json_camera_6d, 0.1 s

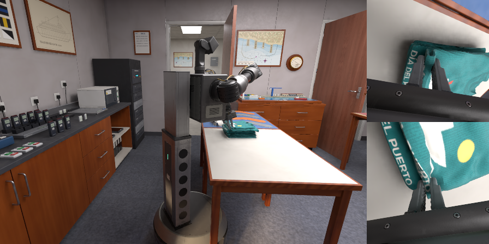R 368 39 1438, 30 90 32, 95 -30 -5, 10. L 358 -2 1586, 31 93 22, 95 -31 -2, 15. Base. Camera 509, 0 -96 -27
{"right": {"position": [0.368, 0.039, 1.438], "rotation": [-0.047, -0.322, 0.945, 0.953, -0.298, -0.054], "gripper": 0.010}, "left": {"position": [0.358, -0.002, 1.586], "rotation": [-0.050, -0.217, 0.975, 0.951, -0.309, -0.020], "gripper": 0.015}, "base": [0.000, 0.000, 0.000]}

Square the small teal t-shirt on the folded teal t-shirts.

{"right": {"position": [0.363, 0.040, 1.437], "rotation": [-0.045, -0.326, 0.944, 0.966, -0.256, -0.043], "gripper": 0.047}, "left": {"position": [0.354, 0.000, 1.586], "rotation": [-0.052, -0.213, 0.976, 0.964, -0.266, -0.006], "gripper": 0.048}, "base": [0.000, 0.000, 0.000]}
